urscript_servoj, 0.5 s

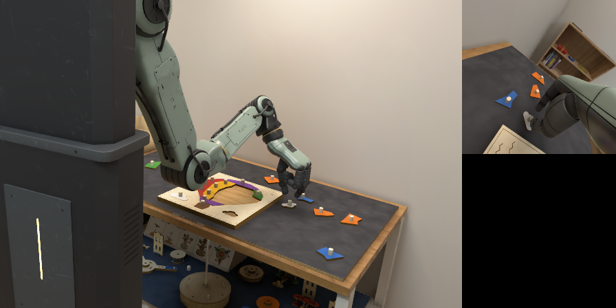R joints 13 20 92 -39 -106 74, 566 -242 62, 0 0 -100, -19 -98 0, 8, tips 19 37 148, 21 76 150, 8 53 90, -13 49 79. Torso joints 613. Base. Camera -655 -477 579, 89 32 -32, 36 -93 8
servoj([0.2329, 0.3476, 1.6088, -0.6819, -1.8531, 1.2967])
rq_move(238)
set_thumb([0.019, 0.037, 0.148])
set_index([0.021, 0.076, 0.150])
set_middle([0.008, 0.053, 0.090])
set_ring([-0.013, 0.049, 0.079])
set_torso([0.613])
set_base([0.000, 0.000, 0.0000])

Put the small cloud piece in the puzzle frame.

servoj([0.2332, 0.3304, 1.5583, -0.6708, -1.8002, 1.3401])
rq_move(237)
set_index([0.021, 0.075, 0.150])
set_base([0.000, 0.000, 0.0001])
